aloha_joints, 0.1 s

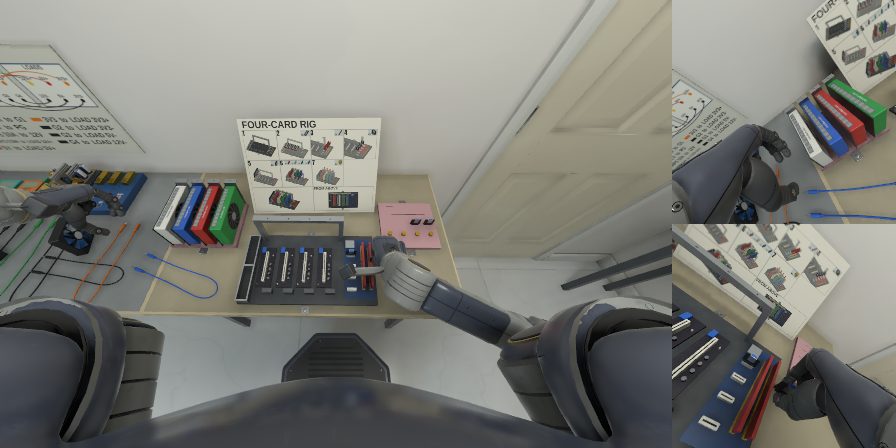R joints 71 36 -125 131 -7 -90 66, 343 -108 80, 4 1 -100, 100 -4 4, 0, tips 17 41 124, 17 53 126, 7 45 63, -10 43 56, -20 37 57. L joints 103 71 -72 92 81 -73 -17, 391 531 208, 0 0 -100, -100 0 0, 37, tips 15 -21 124, 24 -73 125, 7 -73 125, -10 -40 66, -22 -39 60. Torso joints 619. Base. Head 0 57. Camera 102 1 647, 54 0 -84, 0 -100 0
[1.792, 1.243, -1.249, 1.608, 1.415, -1.268, -0.289, 0.38, 0.015, -0.021, 0.124, 0.024, -0.073, 0.125, 0.007, -0.073, 0.125, -0.010, -0.040, 0.066, -0.022, -0.039, 0.060, 1.231, 0.625, -2.177, 2.279, -0.120, -1.579, 1.153, 0.00, 0.017, 0.041, 0.124, 0.017, 0.053, 0.126, 0.007, 0.045, 0.063, -0.010, 0.043, 0.056, -0.020, 0.037, 0.057, 0.619, 0.000, 0.000, 0.000, -0.001, 0.999]

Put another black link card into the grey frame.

[1.792, 1.242, -1.249, 1.606, 1.415, -1.267, -0.291, 0.38, 0.015, -0.021, 0.124, 0.024, -0.073, 0.125, 0.007, -0.073, 0.125, -0.010, -0.040, 0.066, -0.021, -0.039, 0.060, 1.419, 0.809, -2.290, 2.323, -0.027, -1.406, 1.191, 0.00, 0.018, 0.050, 0.121, 0.018, 0.047, 0.123, 0.007, 0.045, 0.063, -0.010, 0.042, 0.057, -0.020, 0.038, 0.057, 0.619, 0.000, 0.000, 0.000, -0.003, 0.998]
